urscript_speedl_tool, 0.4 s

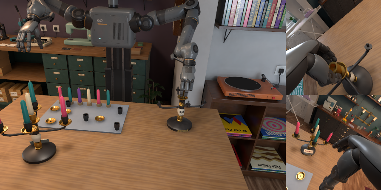R -534 302 1110, 11 98 -16, -18 -14 -97, 96, tips 17 -13 122, 29 106 123, 6 107 125, -18 107 121. L 225 491 1047, -1 100 1, 11 -1 99, 34, tips 17 -21 124, 26 -72 124, 6 -71 124, -13 -40 66. Camera 1557, 2 44 90, 100 -3 0

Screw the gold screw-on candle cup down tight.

speedl(in_tool([0.000, 0.000, 0.000, 0.00, 0.00, 0.00]), a=5) # right
rq_move(0) # right
set_thumb([0.000, 0.000, 0.000]) # right
set_index([0.000, 0.000, 0.000]) # right
set_middle([0.000, 0.000, 0.000]) # right
set_ring([0.000, 0.000, 0.000]) # right
speedl(in_tool([-0.005, -0.003, -0.002, 0.01, 0.00, -1.48]), a=5) # left
rq_move(165) # left
set_thumb([0.000, 0.000, 0.000]) # left
set_index([0.000, 0.000, 0.000]) # left
set_middle([0.000, 0.000, 0.000]) # left
set_ring([0.000, 0.000, 0.000]) # left
